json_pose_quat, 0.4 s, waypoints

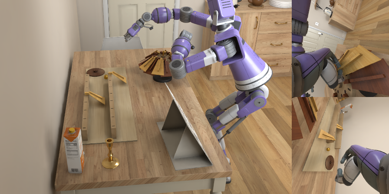R 770 -179 235, 60 -16 -78, 24 97 -1, 10, tips 17 29 106, 18 65 108, 6 44 74, -10 41 66. L 408 -76 205, 52 -6 -85, 11 99 -1, 0, tips 17 -36 106, 19 -55 108, 6 -45 63, -10 -43 56. Base. Camera 213 2157 1147, 15 -85 -50, -98 -18 1
{"right": {"position": [0.770, -0.179, 0.235], "rotation": [0.327, 0.112, 0.937, -0.045], "gripper": 0.010, "thumb": [0.017, 0.029, 0.106], "index": [0.018, 0.065, 0.108], "middle": [0.006, 0.044, 0.074], "ring": [-0.010, 0.041, 0.066]}, "left": {"position": [0.408, -0.076, 0.205], "rotation": [0.271, 0.051, 0.961, -0.018], "gripper": 0.000, "thumb": [0.017, -0.036, 0.106], "index": [0.019, -0.055, 0.108], "middle": [0.006, -0.045, 0.063], "ring": [-0.010, -0.043, 0.056]}, "base": [0.000, 0.000, 0.000]}

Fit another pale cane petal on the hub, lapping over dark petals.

{"right": {"rotation": [0.328, 0.111, 0.937, -0.045], "thumb": [0.017, 0.030, 0.106]}, "left": {"position": [0.408, -0.077, 0.202], "thumb": [0.021, -0.054, 0.094], "index": [0.023, -0.038, 0.096], "ring": [-0.010, -0.044, 0.056]}}
